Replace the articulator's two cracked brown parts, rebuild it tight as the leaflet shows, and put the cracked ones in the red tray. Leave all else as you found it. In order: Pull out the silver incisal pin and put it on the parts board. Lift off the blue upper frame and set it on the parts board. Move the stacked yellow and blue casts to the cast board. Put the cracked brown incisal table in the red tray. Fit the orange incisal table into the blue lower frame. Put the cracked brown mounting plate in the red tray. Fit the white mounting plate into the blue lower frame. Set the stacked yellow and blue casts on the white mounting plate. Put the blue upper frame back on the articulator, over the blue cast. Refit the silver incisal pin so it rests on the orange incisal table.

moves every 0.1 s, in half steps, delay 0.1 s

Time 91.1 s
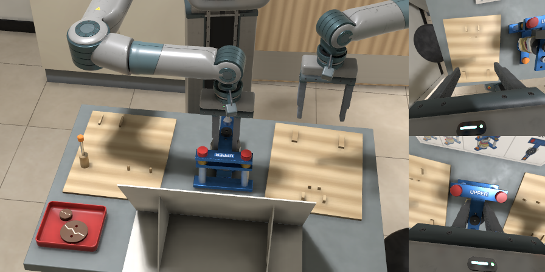C544 R520809559500600500400500509036e438743581 L580790569500600500400500509095e653725612

hold
hold
hold
R499484503
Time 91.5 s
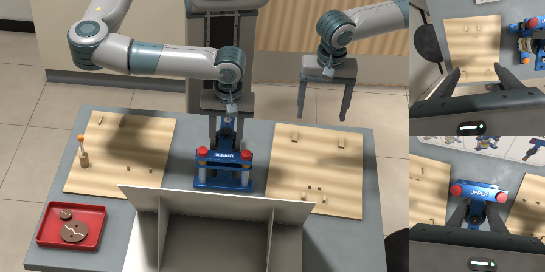C544 R520809559500600500400500508052e438743581 L580790569500600500400500509095e653726612

R499462503
R487434502
R469414505
R434414506
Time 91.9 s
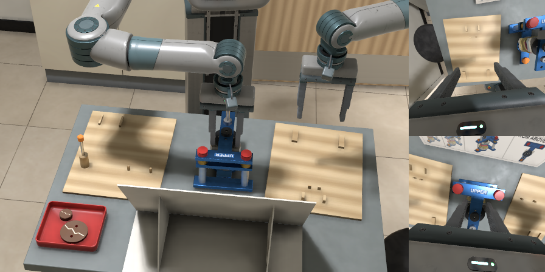C544 R519803559500600500400500508052e438740580 L580790569500600500400500509095e653726612

R400430510
R372458513
R359482513 L496498502
R354500513
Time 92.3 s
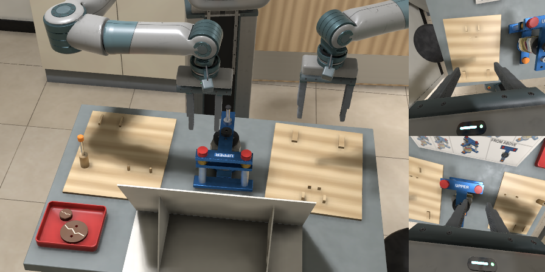C544 R500792560500600500400500508052e420734587 L580790569500600500400500509095e653726612

R356510512
R357514514e385508574
R357516514e393502576
R355516515
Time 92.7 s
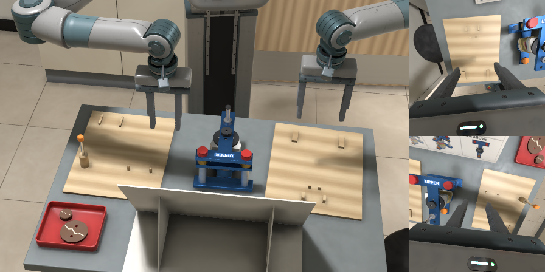C544 R476794562501600500400501508052e400735599 L580790568500600500400500509095e653725612

R355518515
R356514512
R357516514
R359518513
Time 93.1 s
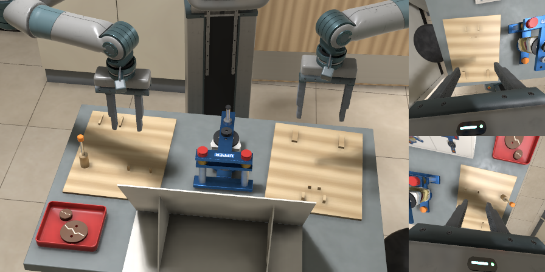C544 R452797564501600500400501508052e383736614 L580790569500600500400500509095e653726612

R361518514
R378522512
R402528509
R435526508
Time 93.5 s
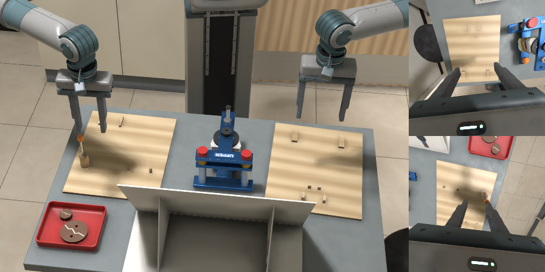C544 R431801566501600500400501508052e373737628 L580790569500600500400500509095e653726612

R467518505
hold
hold
hold
